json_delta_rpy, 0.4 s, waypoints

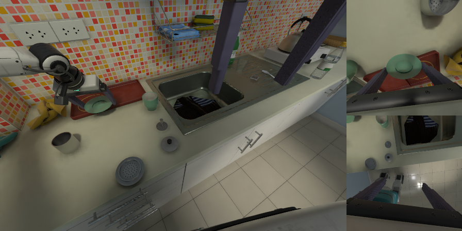R 318 -194 315, 0 0 -100, 0 -100 0, 128. L 637 227 68, 42 0 -91, -1 100 0, 119. Base. Head -12 46. Camera 149 -16 432, 68 -14 -72, -20 -98 0

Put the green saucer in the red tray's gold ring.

{"right": {"position": {"x": -0.1, "y": -0.1, "z": 0.0}}, "left": {"position": {"x": 76.0, "y": 58.7, "z": 1.4}, "rotation": {"roll": 0.2, "pitch": -0.4, "yaw": 0.1}, "grip": 0.89}, "head": {"pan": -0.1, "tilt": -0.1}}
